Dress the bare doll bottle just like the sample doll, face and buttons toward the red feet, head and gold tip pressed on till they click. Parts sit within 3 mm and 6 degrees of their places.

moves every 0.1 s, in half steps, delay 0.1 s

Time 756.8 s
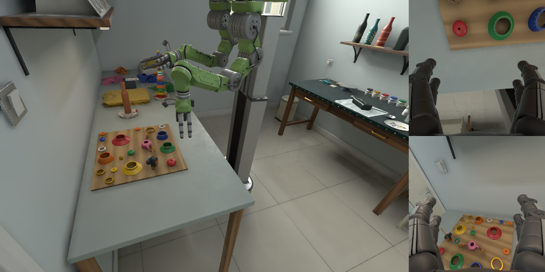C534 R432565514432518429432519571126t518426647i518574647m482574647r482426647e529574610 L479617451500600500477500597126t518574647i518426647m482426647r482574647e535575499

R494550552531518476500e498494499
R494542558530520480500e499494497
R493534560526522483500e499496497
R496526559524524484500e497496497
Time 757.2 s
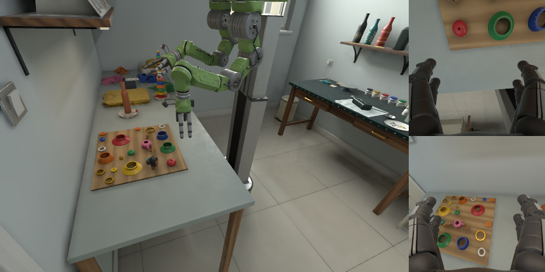C534 R431575524429541443443514581126t518426647i518574647m482574647r482426647e529573610 L479617451500600500477500597126t518574647i518426647m482426647r482574647e535575499

R497520557520522487500
R498514553517520490500
R500510549514520491500
R501506541514518493500
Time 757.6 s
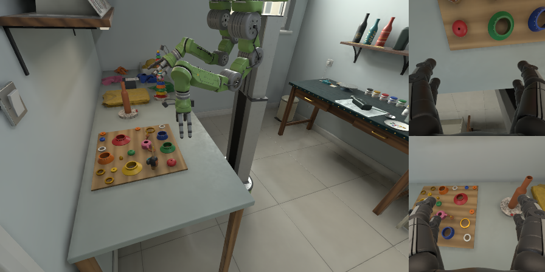C534 R429581538426556463459506591126t518426647i518574647m482574647r482426647e529572610 L479617451500600500477500597126t518574647i518426647m482426647r482574647e535575499

R501504535511514494500e495500496
R500502526508510497500e497504497
R502500518505506498500e498502499
hold
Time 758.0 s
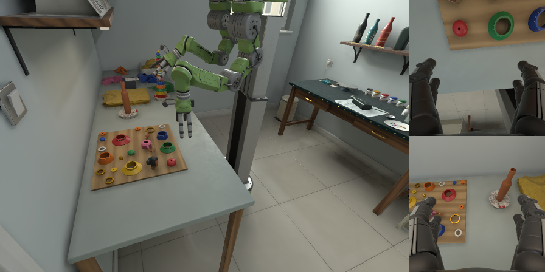C534 R429582545425561474468500595126t518426647i518574647m482574647r482426647e529571610 L479617450500600500477500597126t518574647i518426647m482426647r482574647e535575499

R501500503
hold
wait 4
R504498501
R506498502
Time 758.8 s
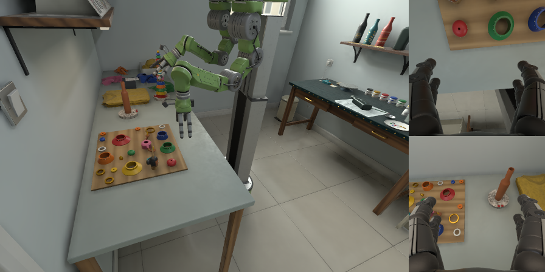C534 R429582545425562475468500595126t518426647i518574647m482574647r482426647e528571610 L479617451500600500477500597126t518574647i518426647m482426647r482574647e535575499

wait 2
R501498503
hold
L503498497500498500500
L510496485499494502500
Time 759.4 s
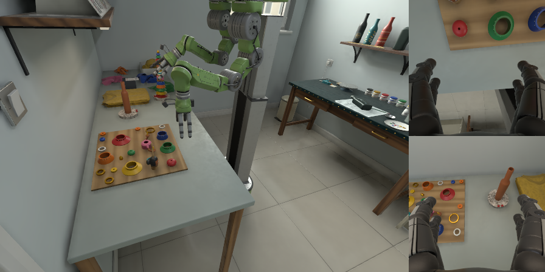C534 R430582546425562475468500595126t518426647i518574647m482574647r482426647e529571610 L479617450500600500477500597126t518574647i518426647m482426647r482574647e535575499

L520492465499488502500
L532486442497480503500
L546482423495472502500
L564478409495466502500
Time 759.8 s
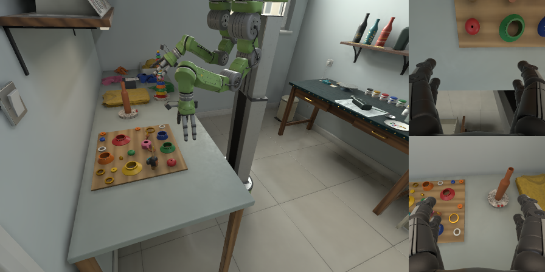C534 R429582546425562475468500595126t518426647i518574647m482574647r482426647e529571610 L483615441499600499466501594126t518574647i518426647m482426647r482574647e534574497

L583472400494462504500
L605470393492456503500
L627466393492452503500e514490458
L644462398491450501500e521490457
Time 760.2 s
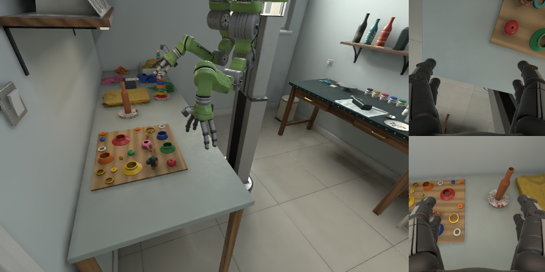C534 R429582545425562475468500595126t518426647i518574647m482574647r482426647e529571610 L502610419497600495440502580126t518574647i518426647m482426647r482574647e535572490

L660460411489450500500e529486460
L671460426489450500500e536484463
L677460444490450498500e542486465
L675460462490454498500e544488470
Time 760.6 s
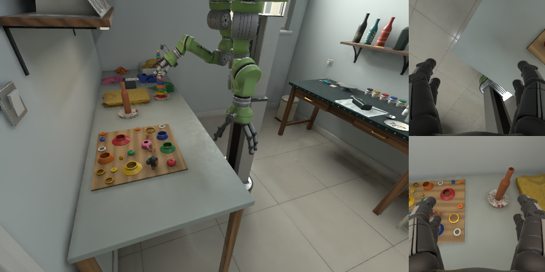C534 R430582545425562475468500595126t518426647i518574647m482574647r482426647e529571610 L531603402497599489418504557126t518574647i518426647m482426647r482574647e541568481

L665462480493458497500
L650466495493462497500
L628470504493466495500
L601476510495474496500
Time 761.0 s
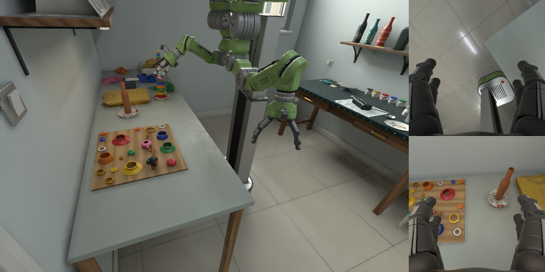C534 R430582545425562475468500595126t518426647i518574647m482574647r482426647e529571610 L569595396502599484404507526126t518574647i518426647m482426647r482574647e551565475

L574482510497482497500
L544490509497490497500
L517496505499494497500
hold
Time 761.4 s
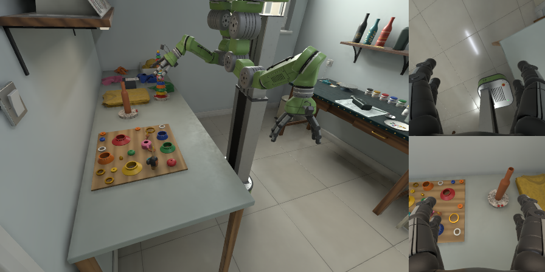C534 R430582545425562475468500595126t518426647i518574647m482574647r482426647e529571610 L583592398506598482401508514126t518574647i518426647m482426647r482574647e556563475

R499500502
hold
hold
hold
L500496504
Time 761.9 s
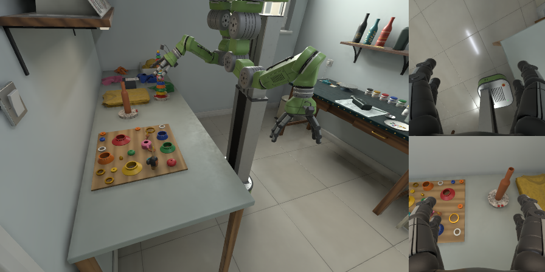C534 R430582545425562475468500595126t518426647i518574647m482574647r482426647e529571610 L583592398506598482401509514126t518574647i518426647m482426647r482574647e556563475

hold
hold
hold
B500502501
B502508502
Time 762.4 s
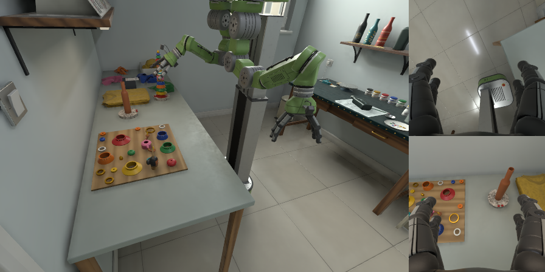C534 R430582545425562475468500595126t518426647i518574647m482574647r482426647e529571610 L583592398506598482401509514126t518574647i518426647m482426647r482574647e556563475

B505518505
B507529508
L499506491 B508539511
B510546513
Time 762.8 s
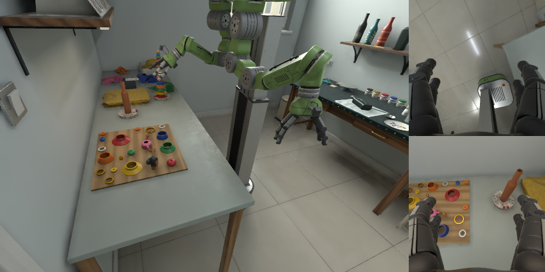C534 R430582536426562473467501594126t518426647i518574647m482574647r482426647e528571603 L586591391507598482401509512126t518574647i518426647m482426647r482574647e557563468

B512552515
B512555516
B512556516
B512555516
